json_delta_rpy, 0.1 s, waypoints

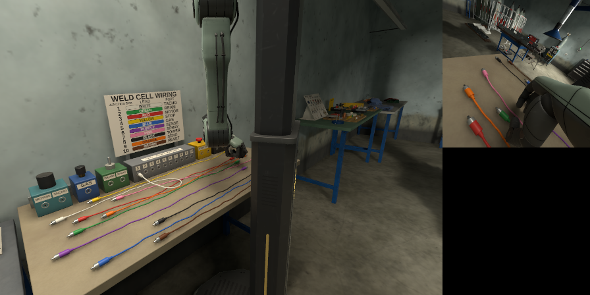R 151 -402 39, -1 -14 -99, -100 5 0, 12, tips 22 34 129, 24 79 131, 8 52 90, -13 48 80. Base. Camera -198 664 458, 36 -88 -30, -93 -37 -3

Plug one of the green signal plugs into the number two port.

{"arm": {"position": {"x": 0.9, "y": -15.8, "z": -30.0}, "rotation": {"roll": -0.4, "pitch": -0.4, "yaw": 0.6}, "thumb": {"thumb_x": -0.3, "thumb_y": 0.0, "thumb_z": -0.7}, "index": {"index_x": 0.2, "index_y": 0.2, "index_z": -0.4}, "middle": {"middle_x": 0.0, "middle_y": 0.0, "middle_z": -0.8}, "ring": {"ring_x": 0.0, "ring_y": 0.0, "ring_z": 0.1}}}
